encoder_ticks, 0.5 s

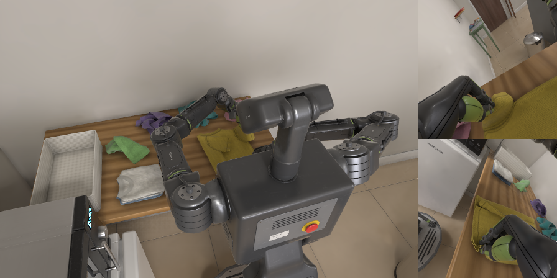R joints 63 60 -87 135 64 -49 4, 307 -107 916, -1 -1 -100, 31 95 -1, 0, tips 15 39 126, 24 50 126, 3 49 125, -13 47 122, -28 49 109. L joints 78 6 -81 63 99 -57 -37, 524 -121 970, 0 -7 -100, -6 100 -6, 0, tips 15 -42 124, 21 -48 125, 7 -50 127, -13 -47 121, -28 -49 110. Torso joints 467. Base. Camera -364 276 1863, 68 -18 -71, -29 -96 -3
2762,2733,1062,3580,2773,1494,2093,0,15,39,126,24,50,126,3,49,125,-13,47,122,-28,49,109,2931,2112,1123,2760,3176,1404,1624,0,15,-42,124,21,-48,125,7,-50,127,-13,-47,121,-28,-49,110,467,0,0,2048

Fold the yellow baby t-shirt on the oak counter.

2816,2722,1047,3576,2851,1477,2029,0,18,64,116,20,38,121,4,44,123,-13,47,122,-28,49,109,2931,2113,1123,2762,3176,1405,1624,0,20,-79,104,19,-28,114,5,-37,120,-13,-47,121,-28,-50,110,467,0,0,2048
